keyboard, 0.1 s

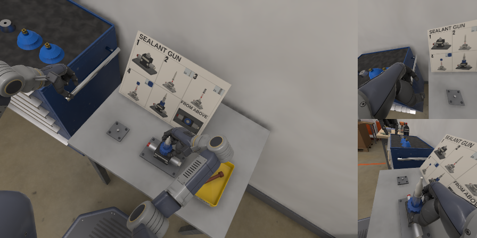R 85 841 304, -43 88 -19, -41 0 91, 25, tips 15 19 124, 15 73 125, 7 43 70, -10 40 63, -21 39 57. L -249 719 450, 35 94 -3, -10 0 -99, 21, tips 15 -22 124, 15 -73 125, 6 -43 74, -10 -40 66, -21 -39 59. Base. Camera 959, 14 88 45, 99 -15 0

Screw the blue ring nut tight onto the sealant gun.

R> s1 e10 x15 ring 0 0 -1
